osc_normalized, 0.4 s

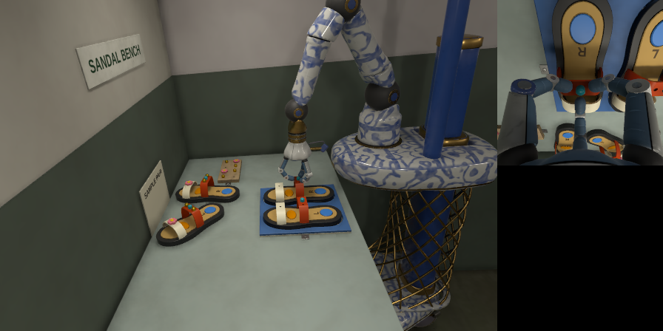R 360 110 78, 0 2 -100, 49 87 2, 27, tips 0 -21 132, 19 11 132, -18 11 133. Base. Camera 447 1107 638, 7 -89 -44, -100 -4 -9

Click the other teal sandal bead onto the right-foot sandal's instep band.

[-0.004, -0.001, 0.041, 0.000, 0.000, 0.000, 0.60, 0.000, 0.012, -0.004, -0.003, -0.009, -0.002, 0.000, 0.000, 0.000, 0.000, 0.000, 0.000]
